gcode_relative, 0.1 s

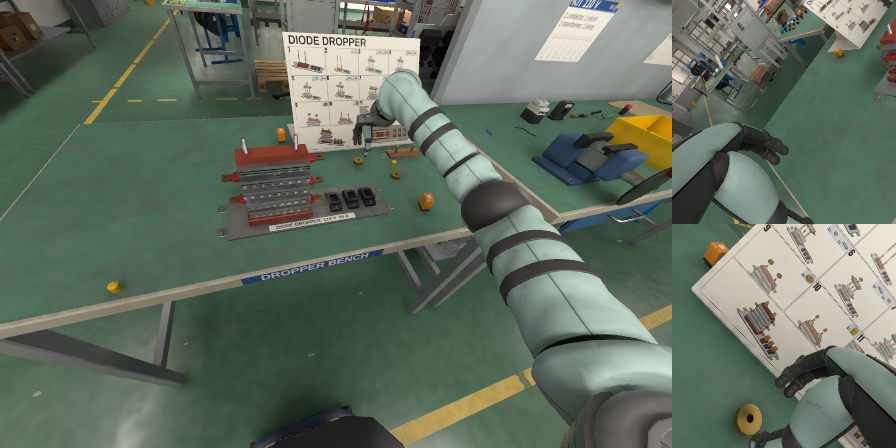R 766 -297 58, 0 0 -100, 100 1 0, 47, tips 13 9 104, 20 69 105, 5 69 105. L 469 372 321, 0 0 -100, -98 21 0, 72, tips 12 3 105, 21 -82 105, 5 -82 105. Base. Camera 236 -26 396, 60 -26 -76, -29 -95 9

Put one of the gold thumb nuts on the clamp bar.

T1 G91 G1 X-0.2 Y0.3 Z-2.8 A0.0 B0.0 C-0.2 S46.4
T2 G91 G1 X0.0 Y0.0 Z0.0 A0.0 B0.0 C0.0 S72.4
